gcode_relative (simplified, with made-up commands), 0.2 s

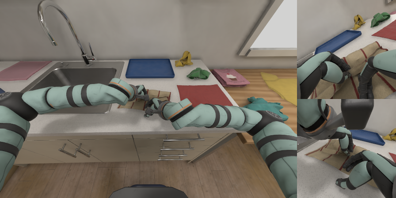R 455 9 927, 6 57 -82, 99 -10 0, 30, tips 13 18 105, 18 61 106, 3 61 105. L 531 15 929, 9 -35 -93, -99 6 -12, 0, tips 10 -41 101, 19 -43 104, 4 -47 106. Base. Head 0 35. Camera 190 0 1294, 68 0 -73, 0 -100 0

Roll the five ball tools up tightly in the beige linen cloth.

T1 G91 G1 X0.0 Y0.0 Z0.0 A0.0 B0.0 C0.0 S30.5
T2 G91 G1 X4.9 Y-0.7 Z-1.0 A-0.2 B-1.3 C0.4 S0.0
